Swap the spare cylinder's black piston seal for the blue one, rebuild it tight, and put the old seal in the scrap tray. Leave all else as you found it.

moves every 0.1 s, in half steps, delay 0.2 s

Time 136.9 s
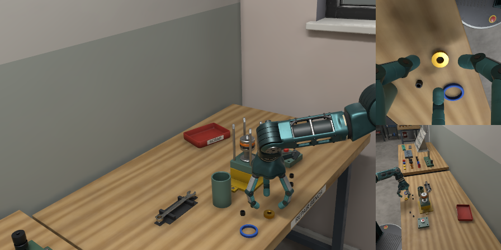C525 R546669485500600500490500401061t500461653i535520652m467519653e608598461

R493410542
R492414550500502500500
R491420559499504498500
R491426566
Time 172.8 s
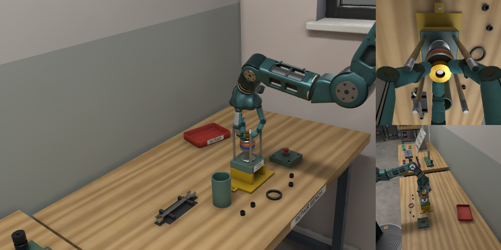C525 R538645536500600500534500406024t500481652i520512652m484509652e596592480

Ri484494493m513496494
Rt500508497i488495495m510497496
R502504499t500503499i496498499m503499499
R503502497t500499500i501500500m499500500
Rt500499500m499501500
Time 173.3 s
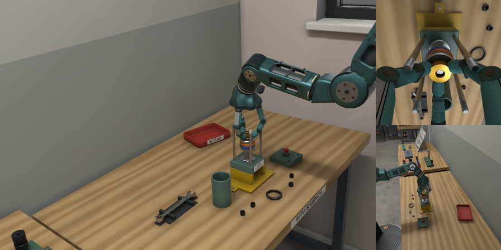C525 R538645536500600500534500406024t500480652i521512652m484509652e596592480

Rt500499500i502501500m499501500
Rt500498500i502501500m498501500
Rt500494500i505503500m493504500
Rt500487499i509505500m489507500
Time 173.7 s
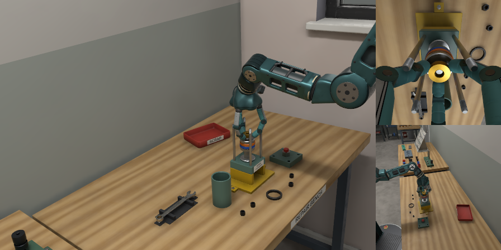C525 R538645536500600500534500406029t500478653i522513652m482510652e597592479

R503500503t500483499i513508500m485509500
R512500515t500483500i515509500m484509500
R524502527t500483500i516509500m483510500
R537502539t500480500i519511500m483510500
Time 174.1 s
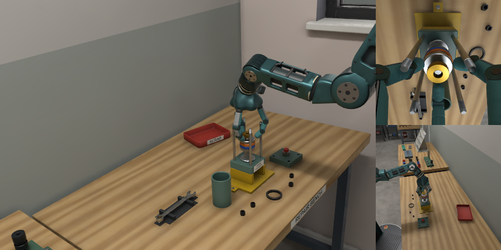C525 R539646536500600500534500406051t500466652i530517652m473516652e597592479

R550502556t500473499i526515499m483510500
R543502550t500476499i523513498m484509500
R532502537t500484500i516509499m483510500
R519500531t500488501i513507500m487508500
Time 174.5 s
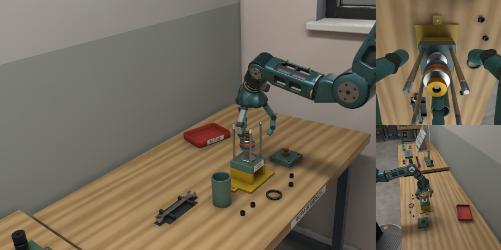C525 R546646543500600500534500406109t500437652i555532653m447531653e600592482

R509500533t500491501i509505501m489506500
R502500538t500491501m494503501
R498498539t500495500m500500502
R496488538m505497504
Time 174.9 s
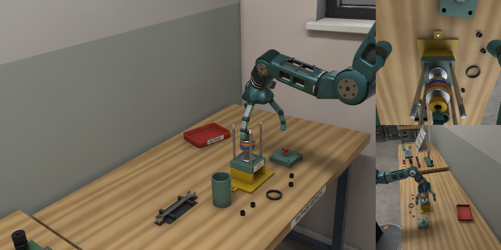C525 R550646549500600500534500406148t500421652i571541652m422545649e600591485

R498480527m510494506
R513476495m511494506
R528478467m507496503
R544500459m504498501
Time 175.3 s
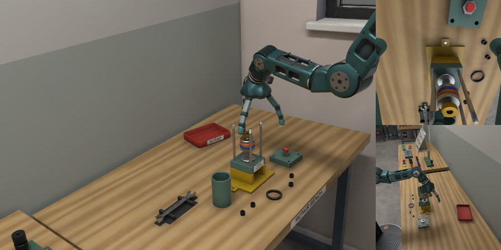C525 R550643557500600500534499406148t500416652i573542653m423545652e599589489

R547520466m501499499
R518524484
R483524500
R460512507
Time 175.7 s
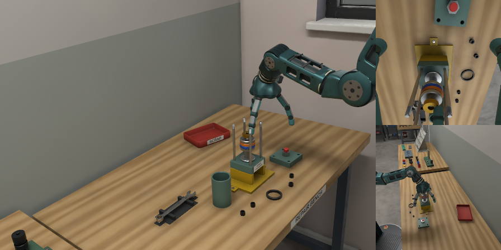C525 R557643550500600500534500406148t500416652i573542653m426543653e605593483

R456502509m499501500
R457498528
R469496547
R482490548m508495504
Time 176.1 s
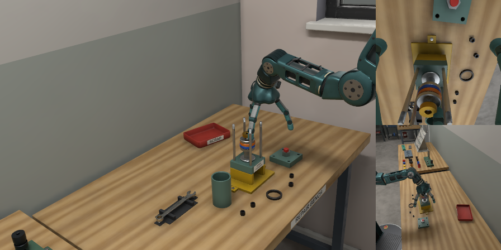C525 R552646549500600499536499407148t500416653i573542653m422545650e601591485

R497480536m511493506
R518474502m512493505
R535474469m504498502
R548498458m500500499
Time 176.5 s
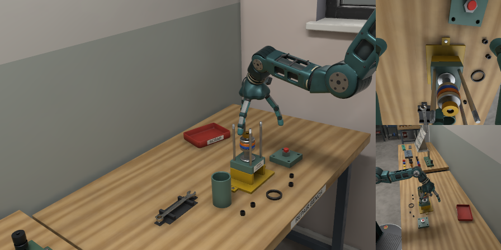C525 R549644557501600499534499406148t500416652i573542653m427542653e598589489

R544520465m497502499
R514526486
R483526500
R462512508
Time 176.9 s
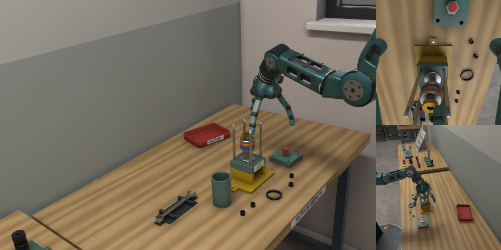C525 R558644549500600500533500406148t500416652i573542653m427542652e605594482

R456502509
R459498527
R473496545m506497503
R484488547m509495504
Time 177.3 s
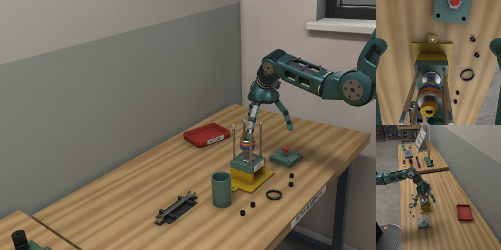C525 R552646549500600499536499407148t500416652i573542653m421546650e600591485

R499478535m512493505
R518474502m512493505
R533476470m504498502
R546498458m499501500
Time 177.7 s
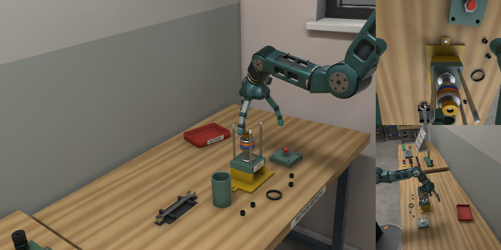C525 R549644557501600500534499406148t500416652i573542653m428542653e598589489

R544520465m497502499
R514526486
R484524502
R464512508
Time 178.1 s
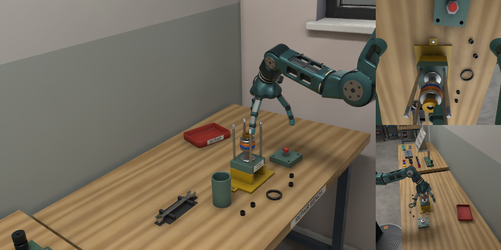C525 R558644549500600500534500406148t500416652i573542653m428542653e605594482

R456502509m499501499
R457498528
R469496547
R482490548m508495504
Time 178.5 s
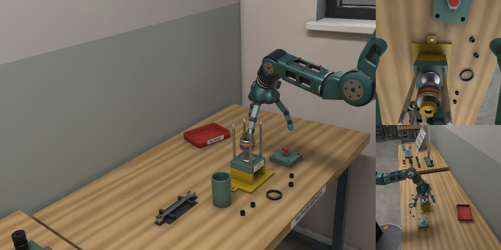C525 R552646549500600499536499407148t500416652i573542653m422545650e601591485

R496480534m511493506
R518472502m512493506
R535474469m503498502
R546498458m499500500
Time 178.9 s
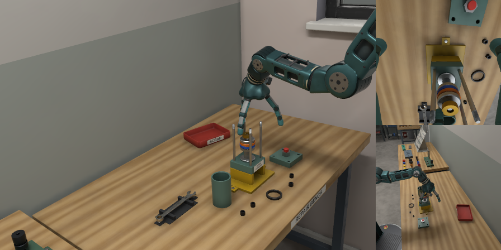C525 R549644557501600499534499406148t500416652i573542653m427542652e598589489

R543520466
R514526486m498501499
R482522503
R464512508
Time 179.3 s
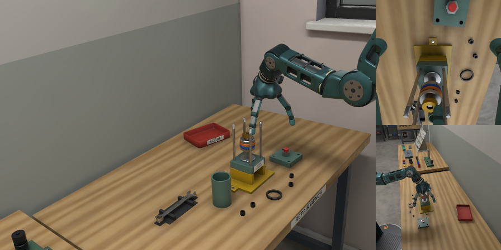C525 R558644549500600500534500406148t500416653i573542653m428542653e605594482

R457502511
R459498527
R471496546
R484490547m509495504
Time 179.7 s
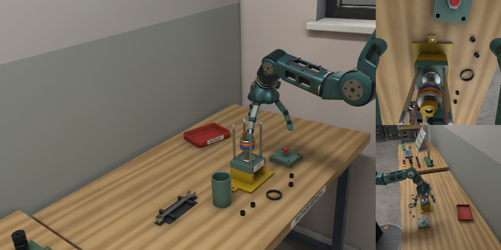C525 R552646549500600499536499407148t500416652i573542653m421545650e600591485

R498480533m512493506
R517472500m512493505
R533474470m503498501
R546498458m498501499
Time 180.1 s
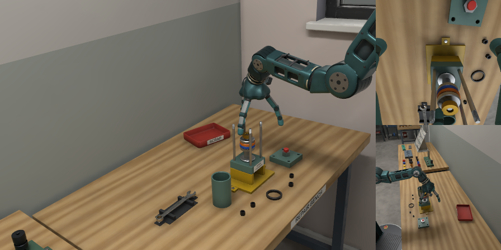C525 R549644557501600500534499406148t500416652i573542653m428542653e598589489

R547520466
R529520482
hold
hold
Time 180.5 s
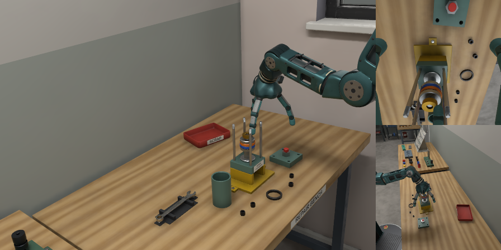C525 R558644549500600500534500406148t500416653i573542653m428542653e606594481

hold
R484506504
R468512506
R463510504
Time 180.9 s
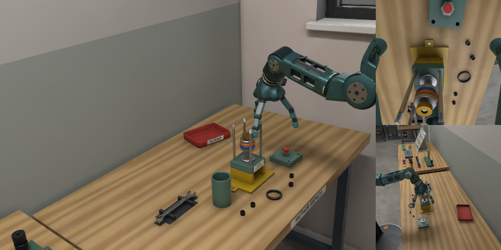C525 R558645549500600500534500406148t500416652i573542653m428542652e605594482

R456502509
R459500527m499501500
R469498547
R484490547m508496504
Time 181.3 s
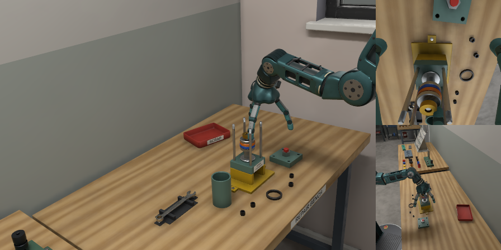C525 R552646549500600499536499407148t500416652i573542653m422545650e600591485

R499480530m511494505
R518474497m510494505
R533474470m502499501
R547498460m499501500
